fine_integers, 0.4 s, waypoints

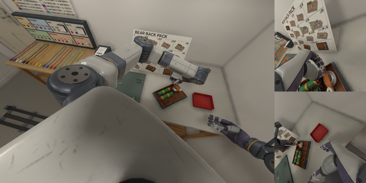R 443 -135 146, -18 89 -41, 79 -11 -60, 96, tips 15 -12 123, 21 106 124, 4 106 125, -13 107 122, -28 104 102. L 573 149 68, 0 0 -100, -30 -95 0, 13, tips 15 -32 125, 23 -60 125, 6 -60 126, -10 -40 66, -22 -39 60. Base. Head 47 60. Camera 95 48 630, 33 36 -87, 74 -68 0
44336,-13541,14623,-17437,-10131,-4161,9600,1499,-1207,12306,2108,10568,12423,397,10635,12531,-1252,10672,12161,-2813,10440,10221,57327,14934,6800,31052,-4734,-16,1276,1490,-3232,12457,2347,-6039,12513,607,-5976,12575,-966,-3982,6591,-2154,-3857,5980,0,0,0,8263,10553

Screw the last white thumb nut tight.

44329,-13515,14631,-17440,-10132,-4161,9600,1492,-1200,12307,2112,10562,12425,393,10631,12533,-1256,10666,12164,-2815,10434,10224,57317,14954,6747,30246,-8532,-38,0,1541,-4018,12270,2347,-5647,12514,609,-5490,12441,-967,-3976,6561,-2125,-3861,5947,0,3,2,8259,10552
